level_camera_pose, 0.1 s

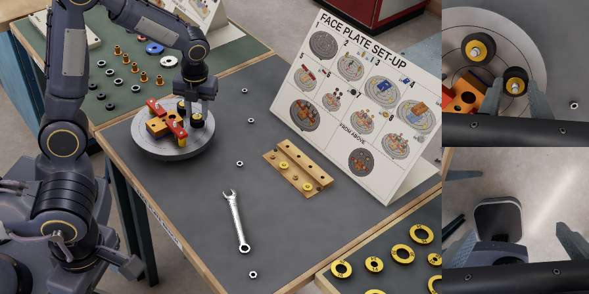R -197 736 414, 0 100 0, -35 0 -94, 110. L -75 955 1091, 0 100 0, 97 0 -25, 33. Base. Camera 1046, -1 70 71, 100 1 0
R451684354500600500465500406110 L481739523500600500597500475033 B500500500

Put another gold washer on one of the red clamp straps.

L482736522500600500597500475039
